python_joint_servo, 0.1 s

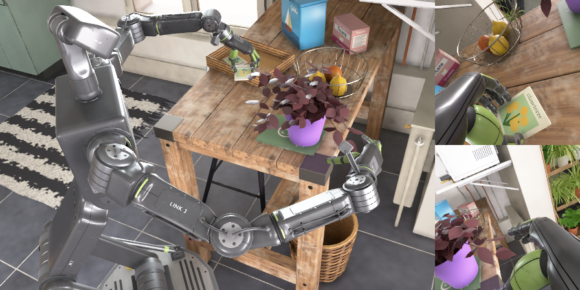R joints 63 44 -40 54 121 -65 -4, 632 -266 167, -7 87 -48, 97 17 15, 96, tips 15 -12 123, 21 106 124, 4 106 125, -13 107 122, -28 104 102. L joints 89 66 -85 92 85 -57 7, 552 344 98, 0 1 -100, -94 35 1, 52, tips 15 -14 124, 20 -80 125, 4 -83 125, -12 -76 122, -27 -79 110. Torso joints 408. Camera 140 -993 949, 15 74 -66, 95 -28 -10
right.servo_j([1.103, 0.774, -0.701, 0.940, 2.117, -1.129, -0.068])
right.gripper.move(0.096)
right.move_thumb(0.015, -0.012, 0.123)
right.move_index(0.021, 0.106, 0.124)
right.move_middle(0.004, 0.106, 0.125)
right.move_ring(-0.013, 0.107, 0.122)
right.move_little(-0.028, 0.104, 0.102)
left.servo_j([1.549, 1.160, -1.491, 1.614, 1.483, -0.995, 0.116])
left.gripper.move(0.052)
left.move_thumb(0.015, -0.014, 0.124)
left.move_index(0.020, -0.080, 0.125)
left.move_middle(0.004, -0.083, 0.125)
left.move_ring(-0.012, -0.076, 0.122)
left.move_little(-0.027, -0.079, 0.110)
torso.move(0.408)

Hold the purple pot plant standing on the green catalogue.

right.servo_j([1.026, 0.663, -0.621, 0.780, 2.209, -1.171, -0.229])
left.servo_j([1.546, 1.125, -1.489, 1.499, 1.426, -1.000, 0.198])
left.gripper.move(0.038)
left.move_thumb(0.015, -0.020, 0.124)
left.move_middle(0.004, -0.080, 0.125)
left.move_ring(-0.012, -0.077, 0.122)
left.move_little(-0.027, -0.080, 0.110)
